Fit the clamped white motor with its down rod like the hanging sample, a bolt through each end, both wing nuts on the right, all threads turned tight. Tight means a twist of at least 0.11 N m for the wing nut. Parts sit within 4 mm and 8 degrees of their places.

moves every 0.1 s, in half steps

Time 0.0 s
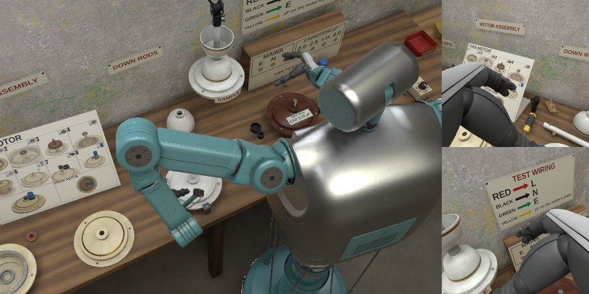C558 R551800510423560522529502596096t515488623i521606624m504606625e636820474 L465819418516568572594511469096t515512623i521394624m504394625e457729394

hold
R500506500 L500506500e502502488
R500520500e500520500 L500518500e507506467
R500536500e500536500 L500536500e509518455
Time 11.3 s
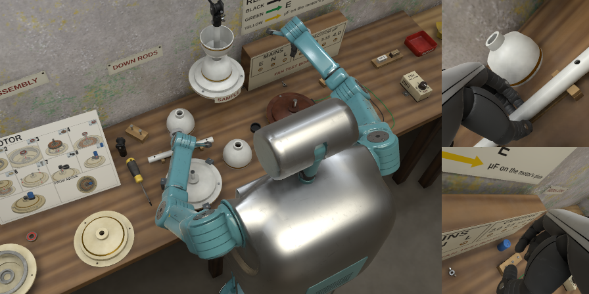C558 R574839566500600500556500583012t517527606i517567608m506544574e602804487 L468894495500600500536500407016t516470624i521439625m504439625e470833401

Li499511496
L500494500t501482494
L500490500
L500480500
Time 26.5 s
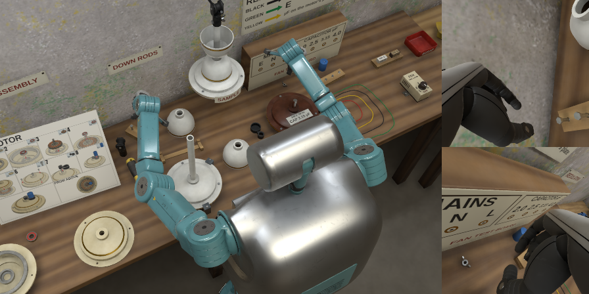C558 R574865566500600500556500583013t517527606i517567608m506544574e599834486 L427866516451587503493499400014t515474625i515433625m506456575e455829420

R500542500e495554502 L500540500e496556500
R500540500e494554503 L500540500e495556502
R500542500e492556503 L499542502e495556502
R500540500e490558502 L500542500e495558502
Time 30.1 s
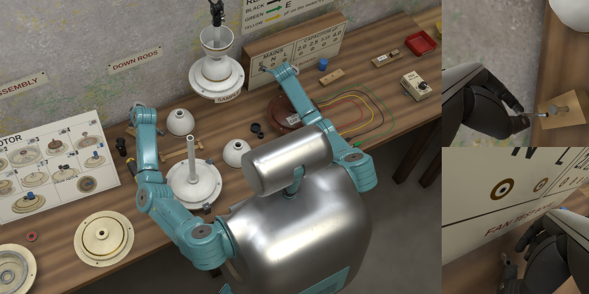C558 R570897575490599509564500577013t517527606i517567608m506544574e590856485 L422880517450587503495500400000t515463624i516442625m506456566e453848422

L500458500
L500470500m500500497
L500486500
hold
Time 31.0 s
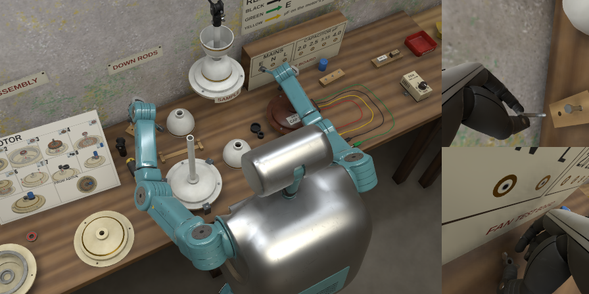C558 R570898575489599509564500577013t517527606i517567608m506544574e590856485 L422875517450587503495500400000t515463624i516442625m507456563e452846422

R498512499
R499512502500502500500
R499512502
R499510502
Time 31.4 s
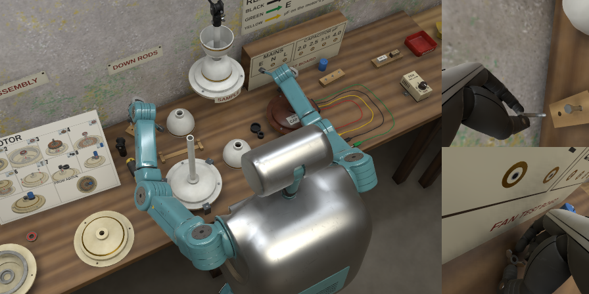C558 R569901575489599509564500576013t517527606i517567608m506544574e589856485 L422875517450587503495500400000t515463624i516442625m507456563e452846422

R500512500
R500512500
R500500500
hold
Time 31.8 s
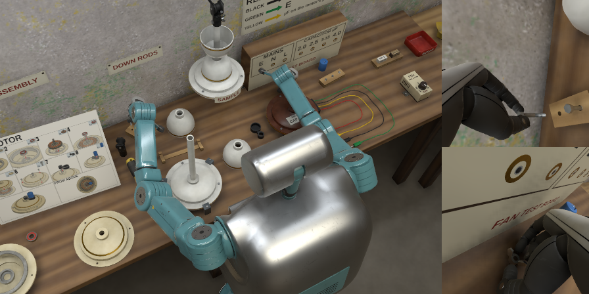C558 R569902575489599509564500576013t517527606i517567608m506544574e589856485 L422875517450587503495500400000t515463624i516442625m507456563e452846422

hold
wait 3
Rt501502500i500498500
Rt501505500i501495500
hold
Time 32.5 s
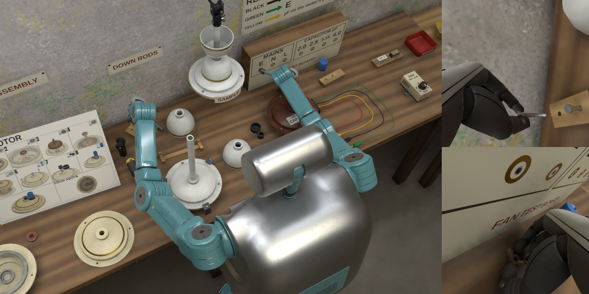C558 R569902575490599509564500576008t518530606i518564608m506544574e589856485 L422875517450587503495500400000t515463624i516442625m507456563e452846422

Ri500495500
Ri500495500
Ri500495500
Rt500502500i501495500
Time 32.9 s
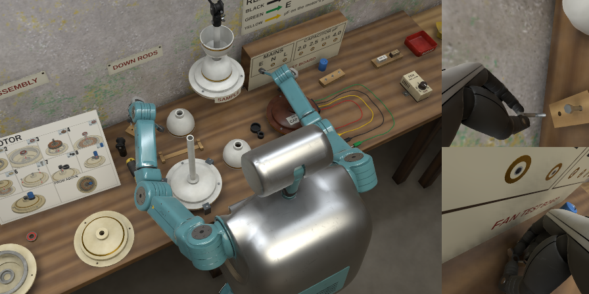C558 R569902575490599509564500576003t518532606i518558608m506544574e589856485 L422875517450587503495500400000t515463624i516442625m507456563e452846422

Rt500503500i501495500
Rt500500499i500499499
Rt500502498i500498498m500500498
Rt500503498i500497498m500500497
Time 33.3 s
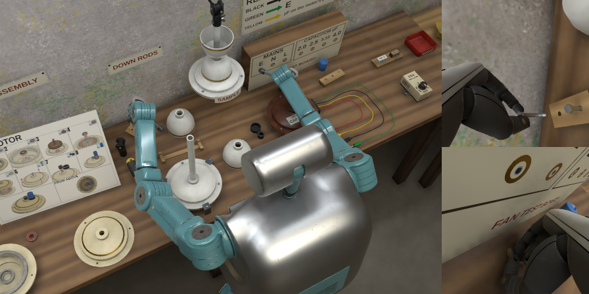C558 R569902575490599509564500576002t518533606i519557607m506544573e589856485 L422875517450587503495500400000t515463624i516442625m507456563e452846422

Rm500500497
Rt500504499i501496498m500500497
R500498500i501495498m500500497
R500494500m500500497 Lt503486495m500499500
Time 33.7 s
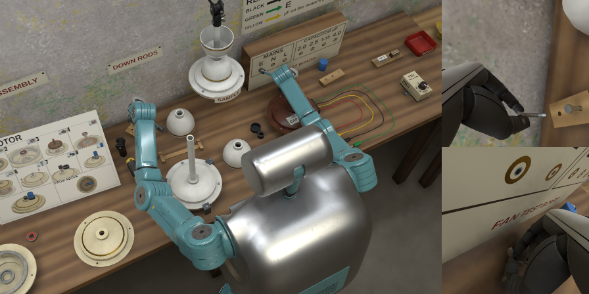C558 R569901575490599509564500576001t518534606i519557608m506544569e589856485 L422875517450587503495500400000t515463624i516442625m507456563e452846422

R500484500m500500497
R500474500
R500472500m500500497
R500478500
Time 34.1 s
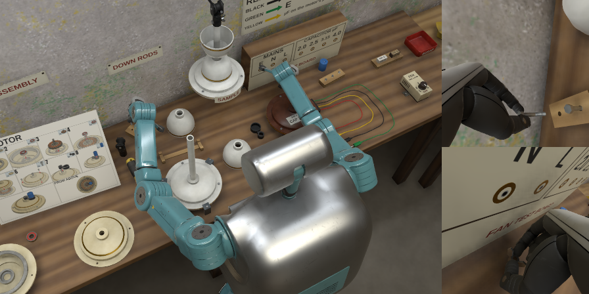C558 R569896575490599509564500576001t518534606i519557608m506544566e589856485 L422875517450587503495500400000t516463624i516442625m507455563e452846422

R501488498m500500497
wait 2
R500500500m500501499
hold
R500496500 L500496500
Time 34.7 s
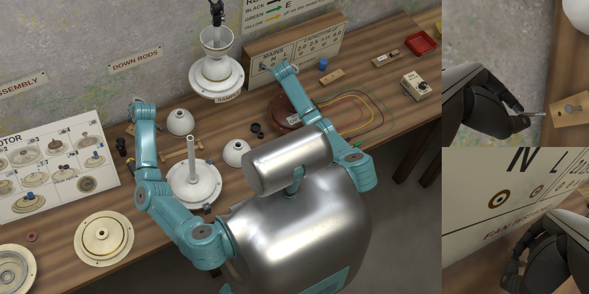C558 R569895575490599509564500576002t518534606i519557608m506545563e590856485 L422875517450587503495500400000t516463624i516442625m507455563e452846422

R500488500e497488496 L500486500e504488500
R500472500502500501500e492472494 L500472500e509472500
R500458500e488454492 L501458498e512456499
R501450498e489446494 L501450498e512448499
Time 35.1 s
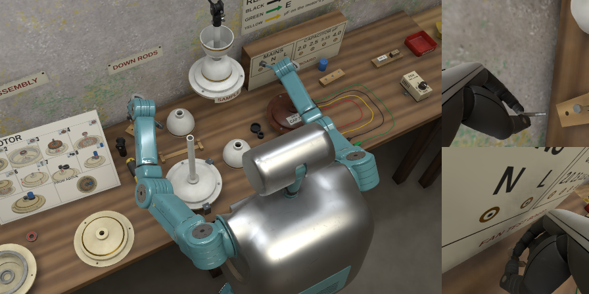C558 R570890575489599509565500576002t518534606i519557608m506545563e588850484 L422869517450587503495500400000t516463624i516442625m507455563e453841422

R500446500e491444495 L500446500e511446501
R500452500e493446496 L500452500e511450501
R500458500e493446496 L500458500e510452498
R500462500e495446497 L500462500t500487495e510452498
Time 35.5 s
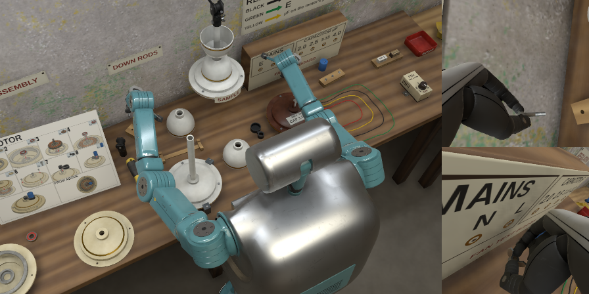C558 R570879575489599509564500576002t518534606i519557608m506545563e587839484 L422859517450587503495500400000t516463624i516442625m507455563e456830423

R500460500e495446497 L500460500e510452498
R500460500e495446497 L500460500e510452498
R500460500e495446497 L500460500e509450500
R500460500e496446498 L500460500e509450500
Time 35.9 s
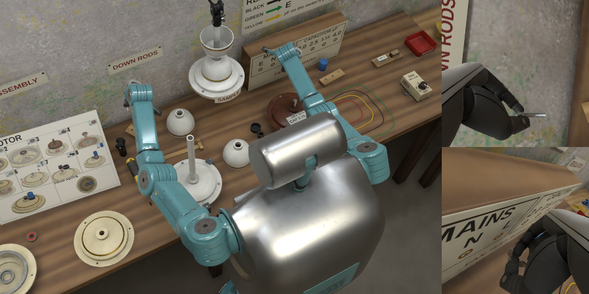C558 R570871575489599509564500576002t518534606i519557608m506545563e586828483 L422850517450587503495500400000t515463624i516442625m507455563e458819423

R500460500e496446498 L500460500e509450500
R500460500e496444498 L502460501e509450500
R498460499e496442500 L501460503e511450501
R498460499e496442500 L500462500e511450501
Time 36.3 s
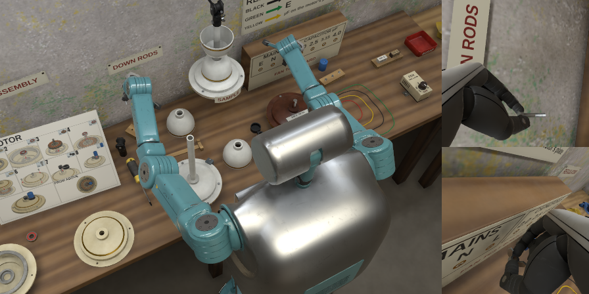C558 R569862575489599509565500576002t518534606i519557608m506545563e585816483 L422842517450587503495500400000t515463624i516442625m507455563e460808423

R500470500e494442499 L498470499e511450501
R500482500e496452500 L500482500e509464500
Re497478501 Le506484501
hold
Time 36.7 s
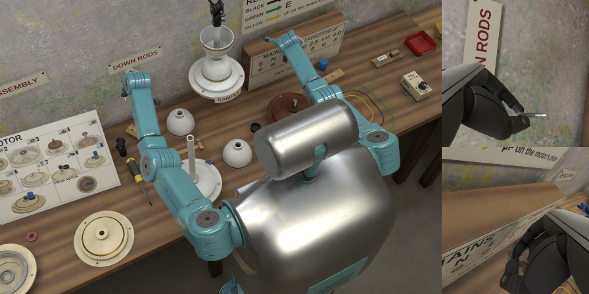C558 R569858575489599509564500576002t518534606i519557608m506545563e584807482 L422837517450587503495500400000t515463624i516442625m507455563e462800423

hold
hold
hold
R491498491502500505500 L501502498501498494500
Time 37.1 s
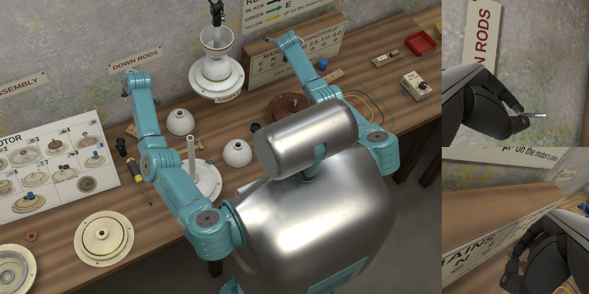C558 R569858575489599509564500576002t518534606i519557608m506545563e584807482 L422837517450587503495500400000t515463624i516442625m507455563e462801423

R479500480503498511500 L505508496504496488500
R460502459505498521500 L511516492507492479500
R448502444508496529500e512584446 L516522486508490472500
R438504432509494534500e528584442 L519524481509488466500
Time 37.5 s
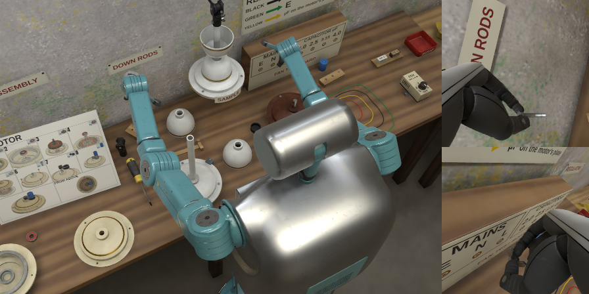C558 R561858568476596513563505578002t518534606i519557608m506545563e586820475 L424841515463593504500504400000t515463624i516442625m507455563e461804421

R434504427511494535500e544574446 L521530473509488462500
R434502423512494538500e554562449 L521530468510488463500t502487496
R436502419512492538500e560552450 L520532461510488463500
R439502414512492538500e554548444 L521532455510488463500e486554448
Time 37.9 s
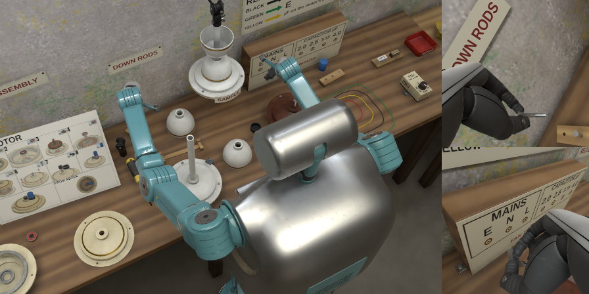C558 R547858552451585520557514581002t518534606i519557608m506545563e596834463 L430847509488599509511510401000t515463624i516443625m507455563e460814414

R441504411512492538500e538550432 L522534448510488463500e484554440
R446502409515492537500e538546427 L523536442509488462500
R450498404515492537500e541538425 L524536436509490462500
R457498401516492535500e540534419 L528536433510490463500
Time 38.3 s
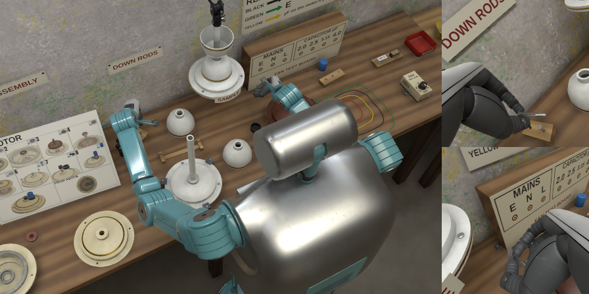C558 R535858533430567524548519586002t518534606i519557608m506545563e605843448 L436855497515598516522512403000t516463624i516443625m507455563e458826401

R460498398516492535500e542526423 L528534429510488463500
R461498397516492535500e540522419 L529536423510488460500
R464498396515490532500e537516420 L532536422510490460500
R465502394515488532500e534510421 L533536420510490463500
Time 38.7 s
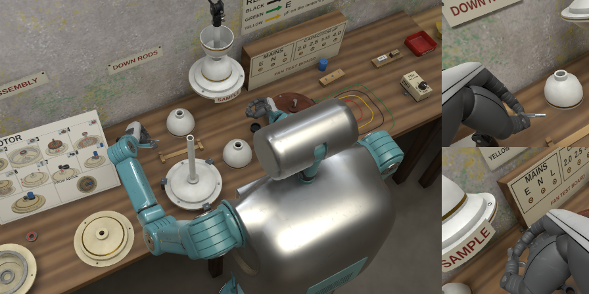C558 R526857511415545526538520590002t518534606i519557608m506545563e613848431 L443862482539588525534512407000t516463624i516443625m507455563e463838385

R464504396515486532500e520508409 L535534419510488463500
R463508397514484530500 L540534419509488462500
R463512402512480529500 L542534418509488462500
R458520411510476528500 L542534418509490462500
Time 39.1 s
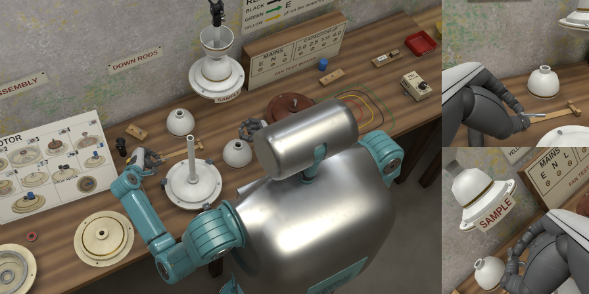C558 R518857489404523519523517596002t518534606i519557608m506545563e615849412 L452868465559573536545508411000t516463624i516443625m507455563e473846367

R454524420507472526500 L546532420509490464500e547514414
R449530433504468522500 L547526432508490468500e543508421
R448534444502466522500 L546522447507492474500e537502433
R448538457499466520500 L537514472505494482500e520498456
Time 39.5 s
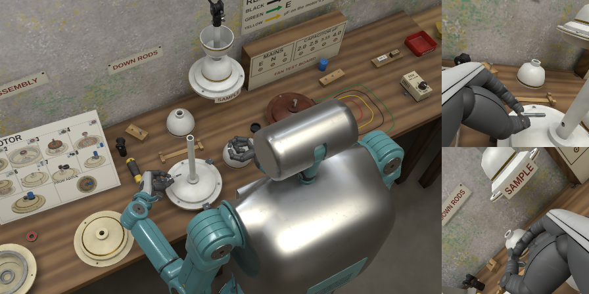C558 R507863474400505498499515599002t518534606i519557608m506545563e614849410 L462873451570555544552502415000t516463624i516443625m507455563e483848351

R448542466495466518500 L528508490503498490500e507496474
R447544472493464514500 L514502498500500496500
R448544478491466513500
R451536481491472509500
